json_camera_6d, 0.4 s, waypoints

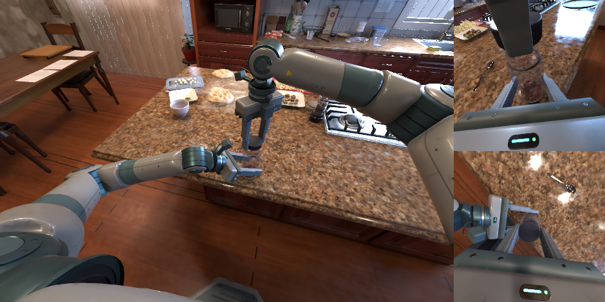R 89 -30 576, 0 69 72, 87 -36 34, 55. L 102 55 673, 76 11 64, 42 65 -63, 64. Camera 569, 0 -69 -72
{"right": {"position": [0.089, -0.030, 0.576], "rotation": [-0.495, -0.628, 0.600, 0.869, -0.358, 0.342], "gripper": 0.055}, "left": {"position": [0.102, 0.055, 0.673], "rotation": [0.488, -0.747, -0.451, 0.424, 0.654, -0.626], "gripper": 0.064}}

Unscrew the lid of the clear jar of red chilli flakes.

{"right": {"position": [0.089, -0.030, 0.576], "rotation": [-0.492, -0.630, 0.601, 0.871, -0.356, 0.340], "gripper": 0.040}, "left": {"position": [0.102, 0.055, 0.673], "rotation": [0.488, -0.748, -0.450, 0.424, 0.653, -0.627], "gripper": 0.092}}
